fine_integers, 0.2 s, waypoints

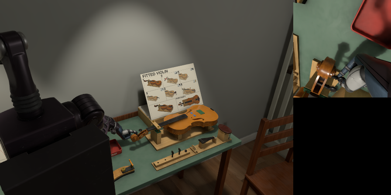R 319 -546 67, -49 -87 -6, 12 0 -99, 0, tips 4 34 102, 14 45 106, 5 38 53, -8 36 47, -19 35 43. Base. Camera -533 98 903, 66 -57 -49, -66 -75 -1
31906,-54623,6661,-6378,-20003,19445,0,386,3364,10179,1365,4479,10590,537,3814,5256,-848,3591,4739,-1861,3537,4305,0,0,0

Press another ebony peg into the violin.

30703,-54583,6646,-6358,-19861,19339,0,1619,6232,8614,2173,1012,8335,538,3816,5247,-855,3593,4758,-1819,3488,4364,-15,3,-4
